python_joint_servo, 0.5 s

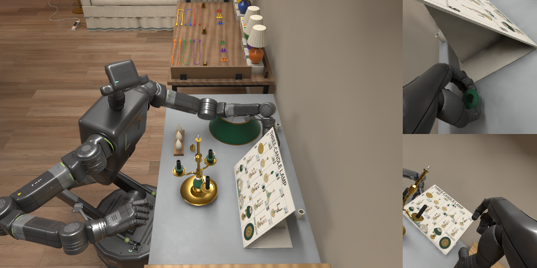R joints 106 116 -82 118 162 -50 -67, 369 -372 297, 47 52 -71, 48 52 70, 37, tips 15 11 113, 15 83 114, 6 44 74, -10 40 66, -21 39 59. L joints 70 26 -21 52 66 -88 -60, 660 277 40, 0 0 -100, -46 89 0, 28, tips 15 -24 124, 24 -67 126, 6 -67 125, -10 -43 56, -22 -42 51. Torso joints 161. Base. Camera 732 -849 1197, -25 68 -69, 94 34 0
right.servo_j([1.851, 2.029, -1.439, 2.054, 2.833, -0.864, -1.168])
right.gripper.move(0.037)
right.move_thumb(0.015, 0.011, 0.113)
right.move_index(0.015, 0.083, 0.114)
right.move_middle(0.006, 0.044, 0.074)
right.move_ring(-0.010, 0.040, 0.066)
right.move_little(-0.021, 0.039, 0.059)
left.servo_j([1.215, 0.456, -0.363, 0.907, 1.145, -1.531, -1.049])
left.gripper.move(0.028)
left.move_thumb(0.015, -0.024, 0.124)
left.move_index(0.024, -0.067, 0.126)
left.move_middle(0.006, -0.067, 0.125)
left.move_ring(-0.010, -0.043, 0.056)
left.move_little(-0.022, -0.042, 0.051)
torso.move(0.161)
base.move(0.000, 0.000, 0.000)

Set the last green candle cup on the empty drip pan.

right.servo_j([1.852, 2.030, -1.439, 2.054, 2.833, -0.865, -1.168])
left.servo_j([1.461, 0.462, -0.374, 0.655, 1.133, -1.628, -1.145])
left.gripper.move(0.013)
left.move_thumb(0.016, -0.040, 0.120)
left.move_index(0.023, -0.059, 0.124)
left.move_middle(0.006, -0.060, 0.122)
left.move_ring(-0.010, -0.043, 0.055)
left.move_little(-0.021, -0.041, 0.052)
